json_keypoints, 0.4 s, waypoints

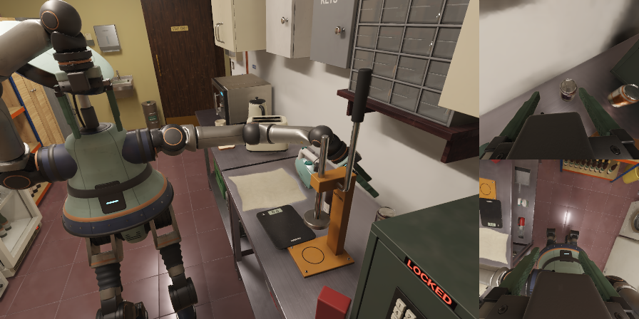R 280 54 452, 0 0 -100, 0 -100 0, 80. L 432 775 174, 39 59 -70, 85 -53 3, 80. Camera 946 169 668, -83 29 -48, 35 93 -6
{"right": {"points": [279.8, 53.5, 572.0, 279.9, 103.6, 452.0, 279.8, 3.6, 451.9]}, "left": {"points": [384.8, 704.2, 258.2, 474.2, 748.6, 174.9, 389.5, 801.6, 172.2]}}

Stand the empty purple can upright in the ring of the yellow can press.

{"right": {"points": [279.6, 53.0, 572.0, 279.7, 103.2, 452.1, 279.5, 3.2, 452.0]}, "left": {"points": [417.7, 704.6, 221.9, 506.7, 747.1, 137.3, 423.0, 801.8, 135.6]}}
